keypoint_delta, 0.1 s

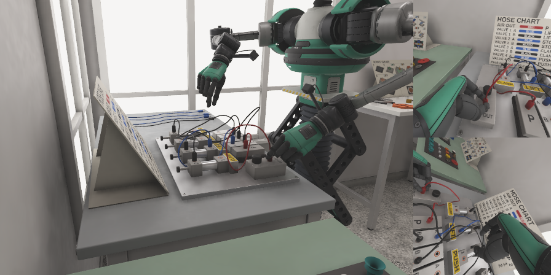R 18 180 920, -15 99 0, -42 -7 -91, 15, tips 15 26 124, 15 68 125, 6 44 74, -10 40 66, -21 39 59. L 189 294 740, -48 77 41, 68 4 73, 0, tips 18 -38 124, 16 -60 127, 7 -45 63, -10 -43 56, -22 -42 51. Base. Camera 365, 0 31 95, 100 0 0

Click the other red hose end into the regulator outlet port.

R499500499503501504499500496t500500500i500500500m500500500r500500500l500500500 L500502500502501500502501500t500472486i506532485m500500500r500500500l501501500 B500500500
